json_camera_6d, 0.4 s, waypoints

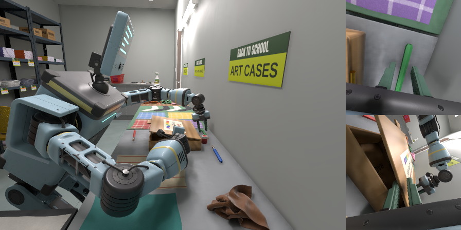R 8 98 911, -10 -10 99, 22 -97 -8, 17. L 202 99 1209, 18 95 25, 98 -20 2, 34. Base. Camera 398, 2 -97 -23
{"right": {"position": [0.008, 0.098, 0.911], "rotation": [-0.972, -0.206, -0.117, 0.215, -0.974, -0.076], "gripper": 0.017}, "left": {"position": [0.202, 0.099, 1.209], "rotation": [-0.070, -0.238, 0.969, 0.980, -0.196, 0.023], "gripper": 0.034}, "base": [0.000, 0.000, 0.000]}

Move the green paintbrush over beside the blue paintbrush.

{"right": {"position": [0.008, 0.098, 0.910], "rotation": [-0.971, -0.206, -0.118, 0.216, -0.973, -0.076], "gripper": 0.016}, "left": {"position": [0.202, 0.099, 1.209], "rotation": [-0.070, -0.238, 0.969, 0.980, -0.195, 0.023], "gripper": 0.032}, "base": [0.000, 0.000, 0.000]}
